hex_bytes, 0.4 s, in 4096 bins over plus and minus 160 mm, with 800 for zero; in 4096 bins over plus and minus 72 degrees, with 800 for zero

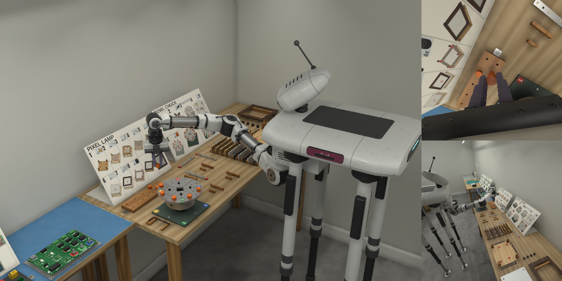R -274 1066 1900, 0 100 1, 99 -1 14, 19. Base. Camera 2063, -1 45 89, 100 2 0

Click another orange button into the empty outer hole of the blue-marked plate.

553AAA643800800800FFA800800800
